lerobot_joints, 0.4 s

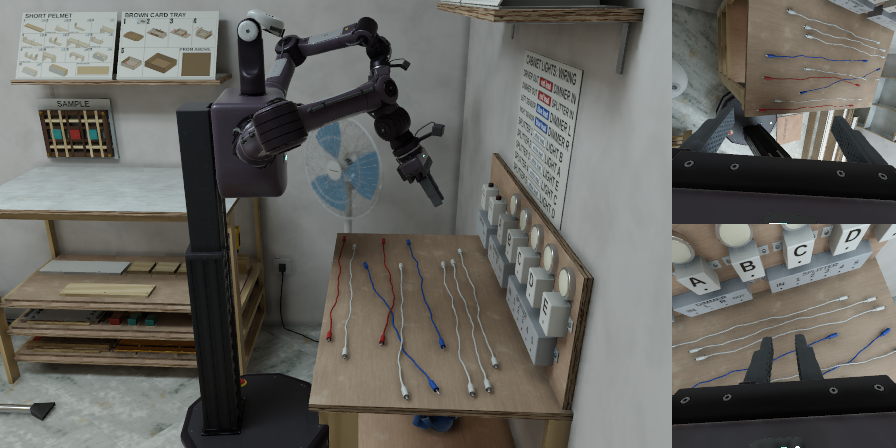R joints 149 68 -130 119 -80 -5 -27, 506 -357 1171, 52 -17 -84, -31 -95 0, 24. L joints 159 55 -136 97 -77 58 128, 459 261 1274, 6 -49 -87, -7 -87 49, 110. Torso joints 778. Base. Camera 203 -1640 1622, 4 93 -37, 100 -5 -1
{"right_j1.pos": 149.4, "right_j2.pos": 68.3, "right_j3.pos": -130.5, "right_j4.pos": 118.9, "right_j5.pos": -79.9, "right_j6.pos": -4.8, "right_j7.pos": -26.9, "right_grip.pos": 22, "left_j1.pos": 159.1, "left_j2.pos": 55.5, "left_j3.pos": -136.4, "left_j4.pos": 96.9, "left_j5.pos": -77.2, "left_j6.pos": 57.6, "left_j7.pos": 128.4, "left_grip.pos": 100, "t1.pos": 777.5, "forward.pos": 0.0, "left.pos": 0.0, "turn_left.pos": 0.0}

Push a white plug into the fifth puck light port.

{"right_j1.pos": 140.1, "right_j2.pos": 67.9, "right_j3.pos": -136.5, "right_j4.pos": 108.0, "right_j5.pos": -77.1, "right_j6.pos": -15.4, "right_j7.pos": -15.8, "right_grip.pos": 22, "left_j1.pos": 159.2, "left_j2.pos": 55.4, "left_j3.pos": -136.4, "left_j4.pos": 96.8, "left_j5.pos": -77.3, "left_j6.pos": 57.7, "left_j7.pos": 128.4, "left_grip.pos": 100, "t1.pos": 776.8, "forward.pos": 0.1, "left.pos": 0.0, "turn_left.pos": 0.0}
